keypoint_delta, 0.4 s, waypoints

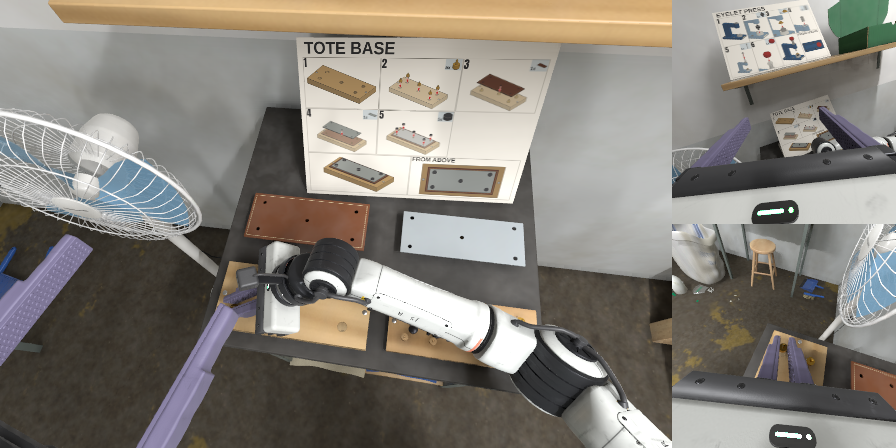R -229 628 141, -73 69 -3, -4 0 100, 15. L -169 267 76, 39 7 92, 92 7 -39, 128. Base. Camera 691, -7 90 42, 100 8 0

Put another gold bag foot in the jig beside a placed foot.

R501507500499499516500499487 L500500500
